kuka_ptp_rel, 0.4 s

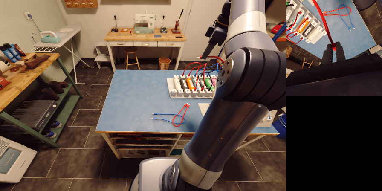R joints 20 25 43 9 110 -80, 505 -123 442, 9 13 -99, -90 44 -2, 12. Torso joints 517. Base. Camera 20 154 692, 68 1 -74, 2 -100 0

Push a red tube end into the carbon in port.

GRIP(0.3)
